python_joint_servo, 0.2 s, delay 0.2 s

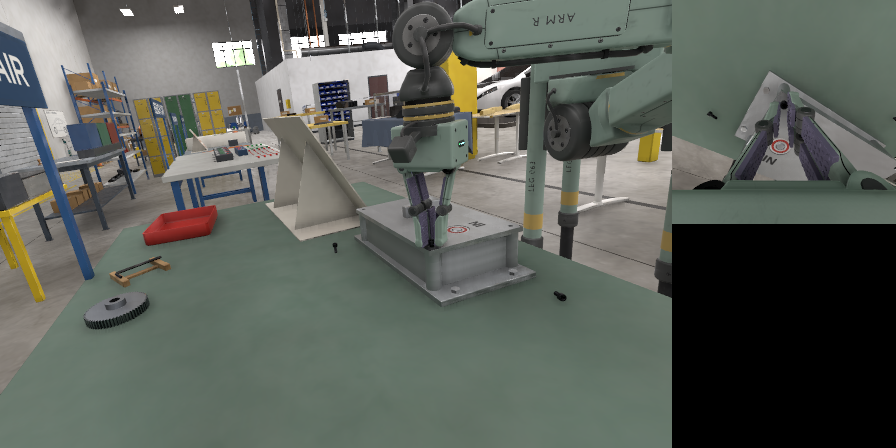R joints -53 111 78 111 67 93 -70, 660 -48 954, 0 0 -100, 17 -98 0, 8. Torso joints 614. Base. Camera 1068 248 1139, -60 -74 -30, -75 65 -12
arm.servo_j([-0.933, 1.929, 1.362, 1.937, 1.165, 1.622, -1.229])
arm.gripper.move(0.008)
torso.move(0.614)
base.move(0.000, 0.000, 0.000)

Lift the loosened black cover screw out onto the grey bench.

arm.servo_j([-0.921, 1.929, 1.367, 1.927, 1.165, 1.619, -2.197])
arm.gripper.move(0.000)
